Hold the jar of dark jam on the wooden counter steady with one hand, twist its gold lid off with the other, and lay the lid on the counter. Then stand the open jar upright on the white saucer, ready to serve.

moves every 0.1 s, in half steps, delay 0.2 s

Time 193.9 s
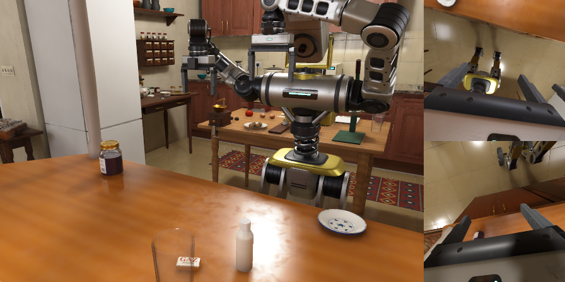C517 R490540523500600500585500447110e490501594 L545525478500600500415500553110e604490442

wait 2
R499502496497504499500
R495504491495510498500
R489508487490518497500e502504506
R485512482486524496500e503506509
R484514478483530493500e504510511
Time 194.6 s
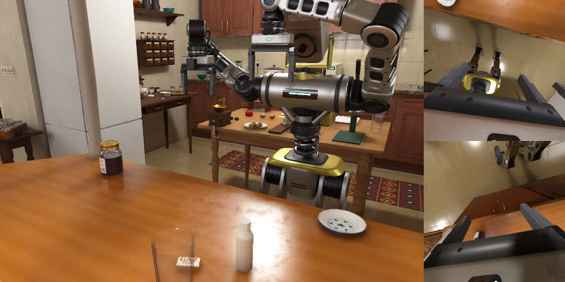C517 R489541522501600497582498443110e489501594 L545525478500600500415500553110e604490442

R478514474480536490500e504512511
R472516467477542489500e502514512
R467518465475548488500e501518515
R462520464471554484500e503520516
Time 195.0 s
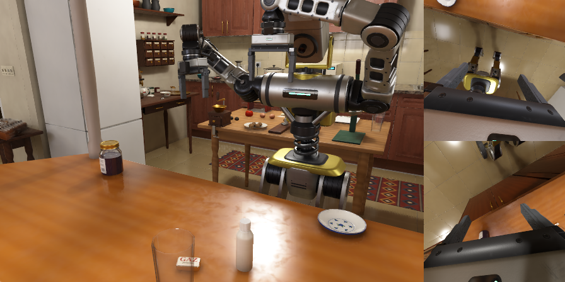C517 R485544517504598483566484426110e490503596 L545525478500600500415500553110e604490442

R455520462471558483500e501522516
R450520464469560479500e501524516
R443520464466564476500e502528518
R440520468466566474500e504526518
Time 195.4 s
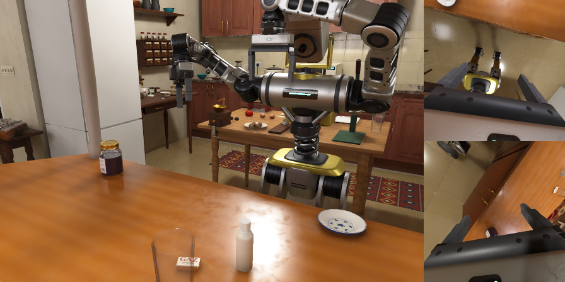C517 R476548509505592461529461412110e490507599 L545525478500600500415500553110e604490442

R437522471464566470500e503526516
R434522474464564468500e501530516
R431524479463564466500e501532515
R432526485462564464500e503530516
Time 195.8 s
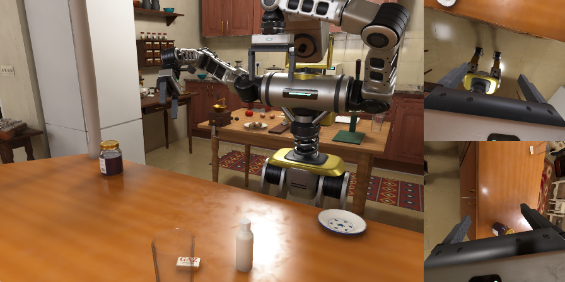C517 R465552503500580440483441421110e491513603 L545525478500600500415500553110e604490442

R434528491462560462500e503530516
R437528496462556462500e499532511
R441530499462554464500e499532509
R446530504462550464500e501530508
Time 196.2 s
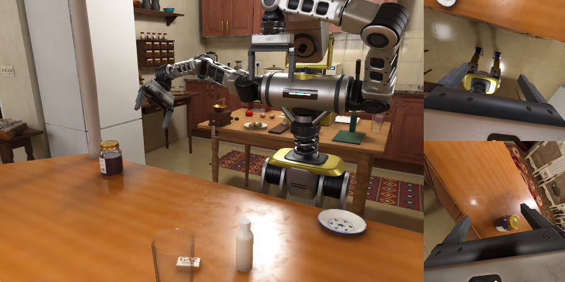C517 R449558499485560421432436464110e491520605 L545525478500600500415500553110e604490442

R452532508462546464500e499528504
R457530511463542466500e499528504
R463530510464538470500e499524504
R470528510467532471500e499522503
